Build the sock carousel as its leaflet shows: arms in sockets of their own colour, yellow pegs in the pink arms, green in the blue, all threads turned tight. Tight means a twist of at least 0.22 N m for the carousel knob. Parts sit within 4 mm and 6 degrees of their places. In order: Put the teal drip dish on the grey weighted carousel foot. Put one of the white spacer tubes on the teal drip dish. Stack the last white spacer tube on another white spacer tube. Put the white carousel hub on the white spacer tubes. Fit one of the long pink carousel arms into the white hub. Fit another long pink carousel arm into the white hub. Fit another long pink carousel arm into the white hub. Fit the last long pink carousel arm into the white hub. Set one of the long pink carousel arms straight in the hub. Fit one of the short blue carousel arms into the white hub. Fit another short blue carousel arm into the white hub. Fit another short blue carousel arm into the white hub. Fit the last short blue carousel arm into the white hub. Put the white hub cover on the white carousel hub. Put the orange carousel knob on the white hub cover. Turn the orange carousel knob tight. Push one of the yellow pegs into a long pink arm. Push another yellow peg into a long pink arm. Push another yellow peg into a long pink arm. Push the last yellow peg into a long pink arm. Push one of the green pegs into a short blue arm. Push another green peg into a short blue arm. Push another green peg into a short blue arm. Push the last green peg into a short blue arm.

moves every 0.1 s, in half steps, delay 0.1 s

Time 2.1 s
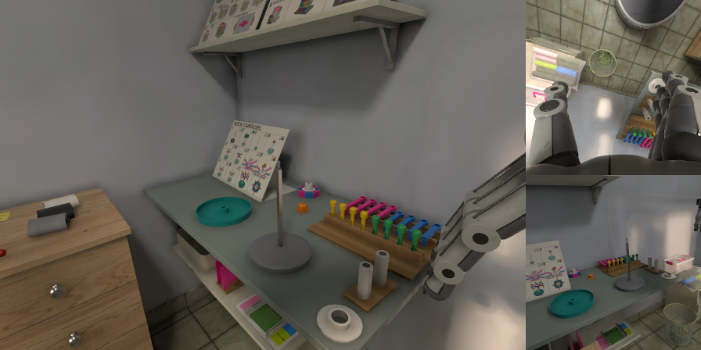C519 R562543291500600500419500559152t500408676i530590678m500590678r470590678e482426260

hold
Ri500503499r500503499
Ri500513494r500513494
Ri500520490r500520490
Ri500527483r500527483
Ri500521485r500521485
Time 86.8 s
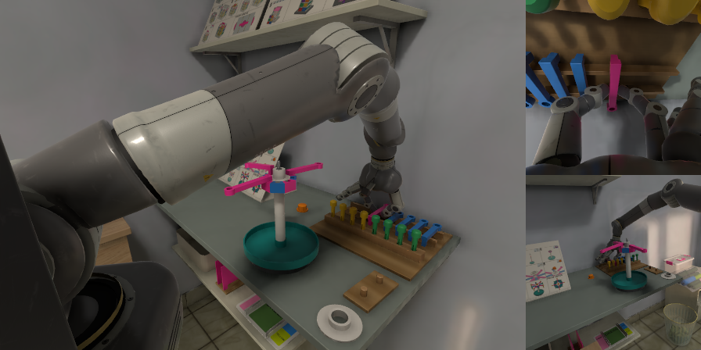C519 R590600442516595527434489575011t500481676i530624657m500516678r470622660e527499346

R500492500t500513494i500494505m500478489r500499500
R500486500t500522489i500493506m500465480r500496504
R500476498t500525487i500492506m500463478r500493506
R498464498t500525487i500492506m500462478r500493505
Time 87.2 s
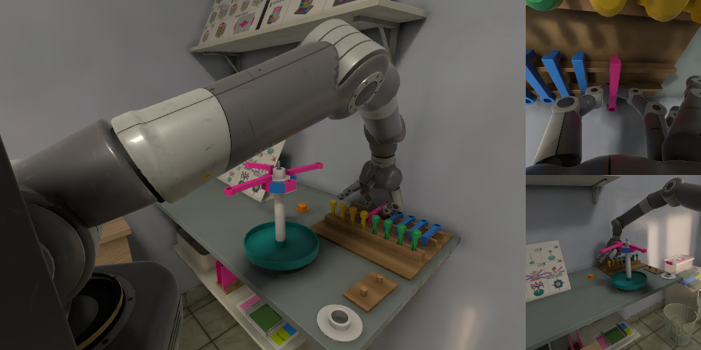C519 R590598442516595527434489575007t500483675i530619662m500514677r470618663e527498346

R494448492500506500500i500492506r500493505e494468486
R488436484500514498500t500524488i500492505r500493504
R479426470500524498500i500492505r500493504
R467422459500532498500i500492505r500493504
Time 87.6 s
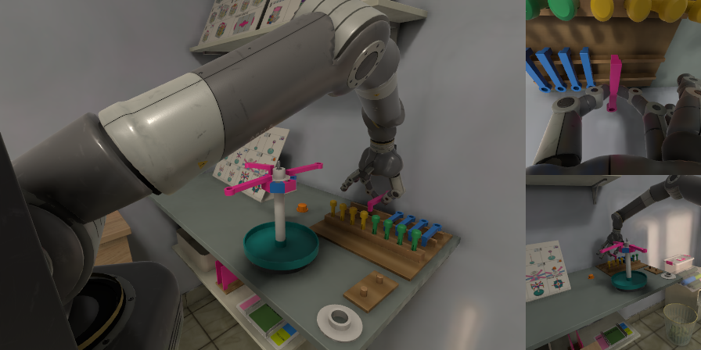C519 R588585439519595526440490579007t500484675i530609669m500514677r470608669e525490343

R457422443500542500500i500492505r500492505
R447426435500550500500i500492504r500493504
R438434429500556500500
R432440427498558500500i500495502e417416476
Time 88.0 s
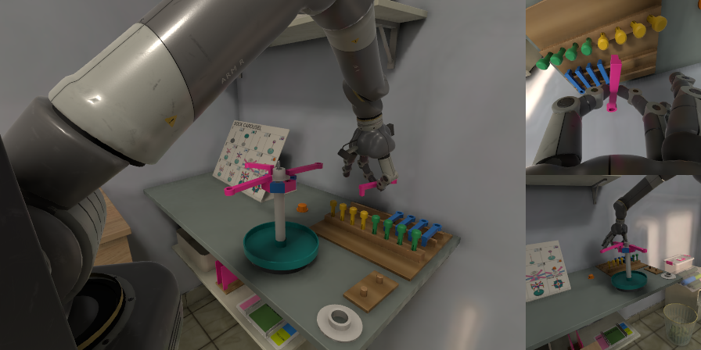C519 R578569426528594520470489595007t500484675i530599674m500514677r470600675e513468336

R428444428498562500500e418428480
R426446430498564502500i500497501r500498501
R422446432498564504500
R421448436498562504500
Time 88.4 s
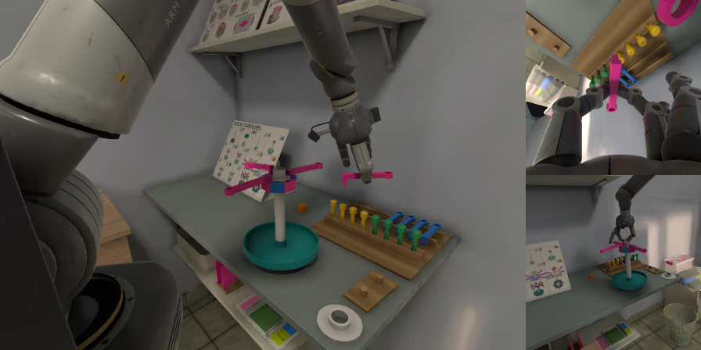C519 R562556410534594505517488598007t500484675i530595676m500514677r470598675e493451331

R419450440498562504500
R413454444498560504500
R405464450498556504500
R403476458498550504500
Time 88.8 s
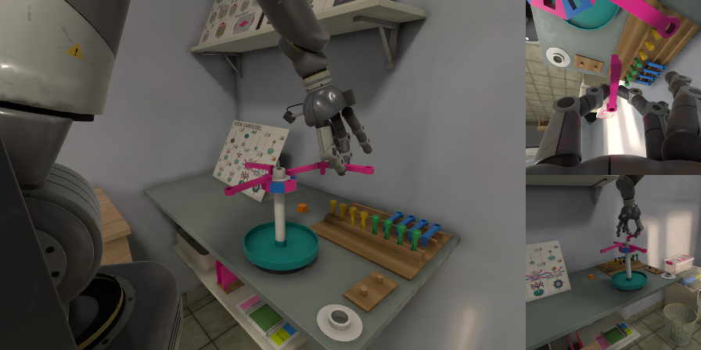C519 R543546396531595491560488579007t500484675i530594676m500514677r470597676e476441326

R409490468498540504500
R419502478498528502500
R440506487498516502500
R462506495498508502500
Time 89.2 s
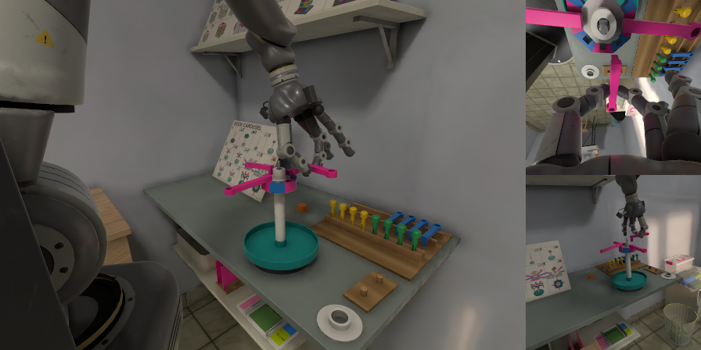C519 R524544390527595483579488561007t500484675i530594676m500514677r470597676e465438321

R482506498498504502500
hold
hold
hold
